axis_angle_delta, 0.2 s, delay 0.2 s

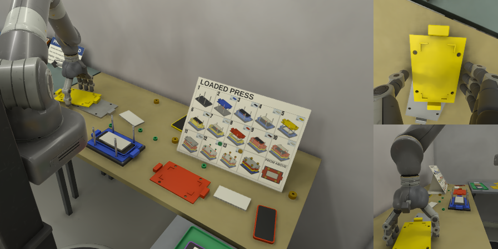R 593 386 36, 0 0 -100, 98 18 0, 130, tips 0 -78 176, 30 76 178, 0 76 178, -30 76 178. Base. Camera -333 -577 794, 75 31 -58, 43 -90 7

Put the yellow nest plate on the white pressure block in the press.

position: 0.0 0.0 -0.7; rotation: -0.08 0.10 0.99 0.5; gripper: 13.0; thumb: 0.0 0.0 0.1; index: 0.0 0.0 0.0; middle: 0.0 0.0 0.0; ring: 0.0 0.0 0.0
base: 0.0 0.0 0.0
